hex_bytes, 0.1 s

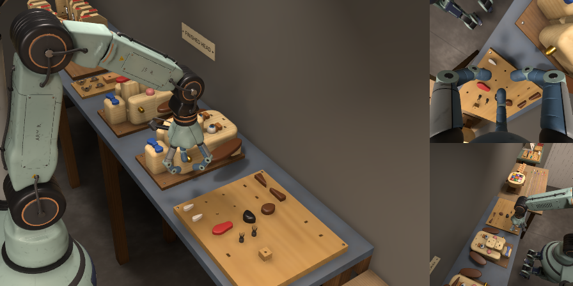R -62 837 1024, 0 100 -1, 74 1 67, 36, tips 0 -27 133, 22 13 132, -22 13 133. Base. Camera 957, 1 59 80, 100 -2 0

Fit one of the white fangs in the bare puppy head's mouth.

7B87D38947EB81B83FC408008117DB84A8258337C4824826800800800
